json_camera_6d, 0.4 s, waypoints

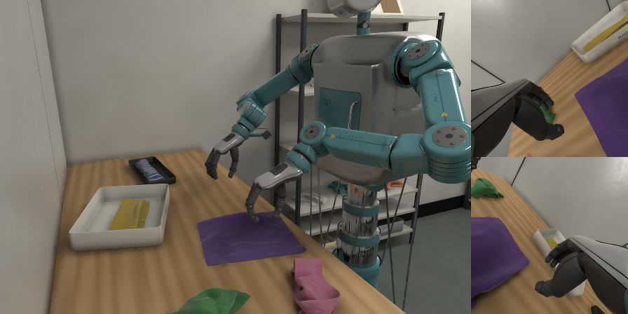R -41 57 1177, -10 97 22, -86 2 -51, 43, tips 15 18 124, 21 76 125, 4 76 125. L 72 141 888, -11 97 23, 92 1 40, 43, tips 15 -18 124, 21 -76 125, 4 -76 125. Base. Camera 532, -2 -96 -29
{"right": {"position": [-0.041, 0.057, 1.177], "rotation": [0.505, 0.237, -0.830, -0.857, 0.025, -0.514], "gripper": 0.043, "thumb": [0.015, 0.018, 0.124], "index": [0.021, 0.076, 0.125], "middle": [0.004, 0.076, 0.125]}, "left": {"position": [0.072, 0.141, 0.888], "rotation": [-0.385, -0.257, 0.886, 0.916, 0.011, 0.402], "gripper": 0.043, "thumb": [0.015, -0.018, 0.124], "index": [0.021, -0.076, 0.125], "middle": [0.004, -0.076, 0.125]}, "base": [0.000, 0.000, 0.000]}

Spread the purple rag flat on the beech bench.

{"right": {"position": [-0.056, 0.093, 1.147], "rotation": [0.513, 0.236, -0.826, -0.853, 0.027, -0.522], "gripper": 0.040, "thumb": [0.015, 0.019, 0.124], "index": [0.021, 0.074, 0.125], "middle": [0.004, 0.074, 0.125]}, "left": {"position": [0.072, 0.141, 0.888], "rotation": [-0.384, -0.257, 0.887, 0.917, 0.011, 0.400], "gripper": 0.043, "thumb": [0.015, -0.018, 0.124], "index": [0.021, -0.075, 0.125], "middle": [0.004, -0.076, 0.125]}, "base": [0.000, 0.000, 0.000]}
